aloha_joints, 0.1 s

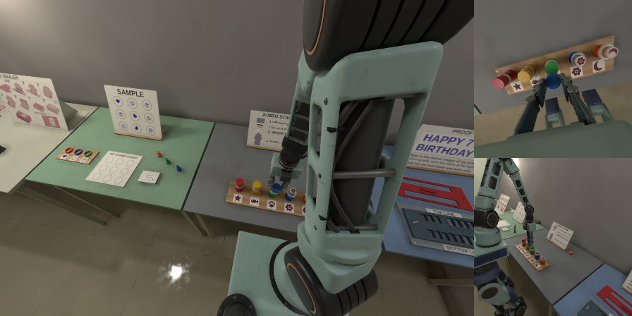R joints -33 23 -27 141 31 21 -21, 329 47 142, 0 1 -100, 0 -100 -1, 34. Torso joints 405. Base. Camera -9 149 772, 57 11 -81, 19 -98 0
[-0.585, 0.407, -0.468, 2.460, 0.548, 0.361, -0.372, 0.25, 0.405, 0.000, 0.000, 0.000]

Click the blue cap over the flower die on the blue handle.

[-0.424, 0.426, -0.463, 2.433, 0.536, 0.367, -0.511, 0.18, 0.406, 0.000, 0.000, 0.000]
